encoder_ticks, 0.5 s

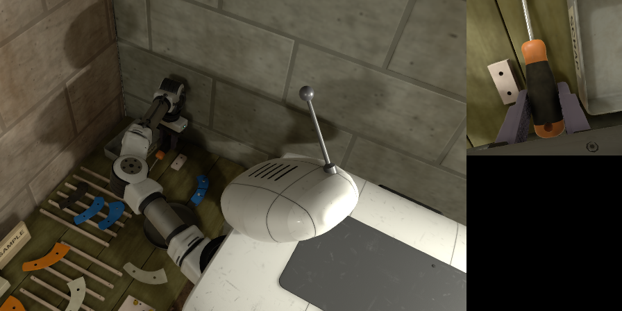R joints 11 97 98 68 -98 -90 13, 696 -429 60, 1 8 -100, 100 -2 1, 32. Torso joints 583. Base. Camera 83 434 1237, 26 -60 -76, -87 -49 9
2174,3153,3158,2819,935,1020,2196,32,583,0,0,2048

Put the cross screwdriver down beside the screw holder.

2165,3097,3157,2830,977,1091,2190,42,583,0,0,2048
